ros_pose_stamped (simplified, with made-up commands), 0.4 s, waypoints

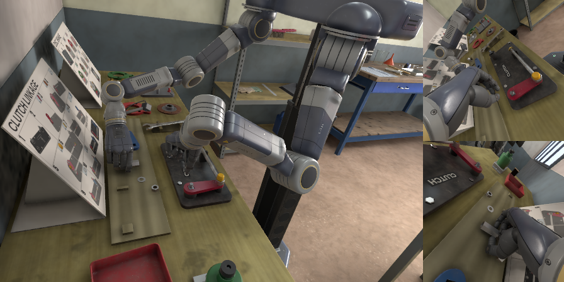R 573 18 -3, 0 10 -100, -7 99 10, 11, tips 17 28 106, 17 66 108, 6 43 74, -10 40 66, -21 39 60. L 436 185 113, -1 -2 -100, 1 100 -2, 3, tips 15 -38 125, 24 -56 125, 7 -56 125, -10 -40 66, -22 -40 59. Base. Camera 632 694 527, -38 -77 -51, -92 36 15
right_pose: {position: {x: 0.5732, y: 0.0180, z: -0.0033}, orientation: {x: 0.034, y: -0.998, z: -0.049, w: 0.001}}
right_gripper: {position: 0.0113}
right_thumb: {thumb_x: 0.0171, thumb_y: 0.0281, thumb_z: 0.1056}
right_index: {index_x: 0.0174, index_y: 0.0655, index_z: 0.1076}
right_middle: {middle_x: 0.0062, middle_y: 0.0432, middle_z: 0.0742}
right_ring: {ring_x: -0.0097, ring_y: 0.0403, ring_z: 0.0662}
right_little: {little_x: -0.0212, little_y: 0.0390, little_z: 0.0600}
left_pose: {position: {x: 0.4359, y: 0.1848, z: 0.1130}, orientation: {x: -0.006, y: -1.000, z: 0.012, w: 0.004}}
left_gripper: {position: 0.0030}
left_thumb: {thumb_x: 0.0153, thumb_y: -0.0379, thumb_z: 0.1247}
left_index: {index_x: 0.0241, index_y: -0.0561, index_z: 0.1252}
left_middle: {middle_x: 0.0066, middle_y: -0.0558, middle_z: 0.1254}
left_ring: {ring_x: -0.0097, ring_y: -0.0399, ring_z: 0.0658}
left_little: {little_x: -0.0216, little_y: -0.0396, little_z: 0.0590}
base: {forward: 0.0000, left: 0.0000, turn_left: 0.000}

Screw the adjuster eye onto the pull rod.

right_pose: {position: {x: 0.5726, y: 0.0178, z: -0.0031}, orientation: {x: 0.034, y: -0.998, z: -0.050, w: 0.001}}
right_gripper: {position: 0.0073}
right_thumb: {thumb_x: 0.0175, thumb_y: 0.0306, thumb_z: 0.1049}
right_index: {index_x: 0.0182, index_y: 0.0597, index_z: 0.1061}
right_middle: {middle_x: 0.0062, middle_y: 0.0432, middle_z: 0.0722}
right_ring: {ring_x: -0.0097, ring_y: 0.0403, ring_z: 0.0642}
right_little: {little_x: -0.0212, little_y: 0.0390, little_z: 0.0580}
left_pose: {position: {x: 0.4360, y: 0.1850, z: 0.1131}, orientation: {x: -0.006, y: -1.000, z: 0.012, w: 0.004}}
left_gripper: {position: 0.0031}
left_thumb: {thumb_x: 0.0155, thumb_y: -0.0385, thumb_z: 0.1247}
left_index: {index_x: 0.0241, index_y: -0.0562, index_z: 0.1252}
left_middle: {middle_x: 0.0067, middle_y: -0.0565, middle_z: 0.1252}
left_ring: {ring_x: -0.0097, ring_y: -0.0398, ring_z: 0.0658}
left_little: {little_x: -0.0210, little_y: -0.0397, little_z: 0.0586}
base: {forward: -0.0001, left: 0.0000, turn_left: 0.000}
